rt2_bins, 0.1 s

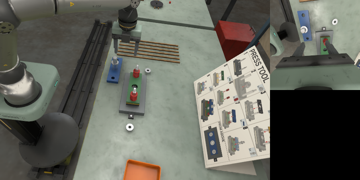R 512 130 166, 0 0 -100, 100 0 0, 73. Base. Camera 558 -449 649, 2 61 -79, 99 9 9

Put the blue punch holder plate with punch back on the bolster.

0 117 135 115 128 128 128 86 128 128 128
